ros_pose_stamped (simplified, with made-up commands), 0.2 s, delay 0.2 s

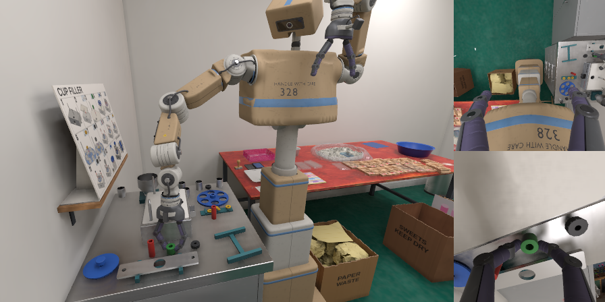R 312 -574 892, 14 -7 -99, 43 90 0, 23, tips 0 -20 145, 0 20 146. L 284 -16 1440, 0 0 -100, 0 -100 0, 126, tips 0 75 146, 0 -74 147. Base. Camera 941 -549 1409, -92 24 -30, 25 97 0
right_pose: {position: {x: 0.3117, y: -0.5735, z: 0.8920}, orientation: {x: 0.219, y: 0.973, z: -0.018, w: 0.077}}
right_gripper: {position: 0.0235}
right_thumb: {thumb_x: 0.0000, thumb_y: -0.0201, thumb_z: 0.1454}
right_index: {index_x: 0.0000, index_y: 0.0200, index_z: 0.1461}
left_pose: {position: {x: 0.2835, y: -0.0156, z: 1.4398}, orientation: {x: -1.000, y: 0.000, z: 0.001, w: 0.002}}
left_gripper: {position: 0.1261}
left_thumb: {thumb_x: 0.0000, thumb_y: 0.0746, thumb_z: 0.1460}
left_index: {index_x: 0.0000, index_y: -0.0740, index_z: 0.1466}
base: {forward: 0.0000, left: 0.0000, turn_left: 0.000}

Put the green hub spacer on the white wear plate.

right_pose: {position: {x: 0.3048, y: -0.5659, z: 0.9335}, orientation: {x: 0.170, y: 0.982, z: -0.013, w: 0.077}}
right_gripper: {position: 0.0085}
right_thumb: {thumb_x: 0.0000, thumb_y: -0.0132, thumb_z: 0.1435}
right_index: {index_x: 0.0000, index_y: 0.0112, index_z: 0.1430}
left_pose: {position: {x: 0.2834, y: -0.0154, z: 1.4398}, orientation: {x: -1.000, y: 0.000, z: 0.001, w: 0.002}}
